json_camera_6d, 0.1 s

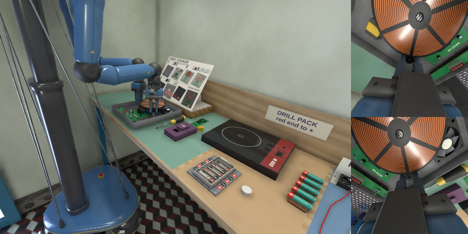R -125 -42 965, -7 90 43, 98 -1 20, 22. L -233 -103 1074, -7 90 43, -32 39 -86, 22. Base. Camera 1295, 7 -90 -43
{"right": {"position": [-0.125, -0.042, 0.965], "rotation": [-0.186, -0.433, 0.882, 0.980, -0.014, 0.199], "gripper": 0.022}, "left": {"position": [-0.233, -0.103, 1.074], "rotation": [0.943, 0.203, -0.262, -0.323, 0.386, -0.864], "gripper": 0.022}, "base": [0.000, 0.000, 0.000]}

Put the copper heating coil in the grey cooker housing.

{"right": {"position": [-0.125, -0.038, 0.967], "rotation": [-0.188, -0.432, 0.882, 0.980, -0.021, 0.199], "gripper": 0.000}, "left": {"position": [-0.234, -0.098, 1.077], "rotation": [0.944, 0.206, -0.260, -0.322, 0.388, -0.864], "gripper": 0.000}, "base": [0.000, 0.000, 0.000]}
